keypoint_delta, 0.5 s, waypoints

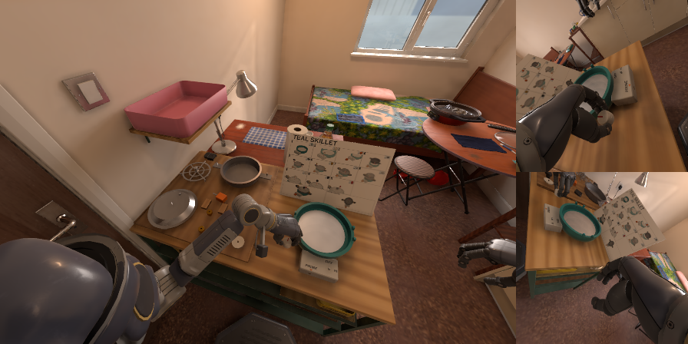R 567 494 143, 0 100 0, -54 0 84, 34, tips 15 23 124, 24 71 125, 6 72 125, -10 41 66, -21 39 60. L 102 591 264, 10 100 1, -99 10 -9, 24, tips 15 -26 124, 24 -65 125, 6 -65 125, -10 -41 58, -22 -41 52. Base. Camera 676, 0 69 72, 100 0 0

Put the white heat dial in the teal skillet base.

R500500500t500500500i500500500m500500500r500500500l500500500 L606475442516498501485501504t501485496i499507498m501507498r500499499l500500500 B500500500
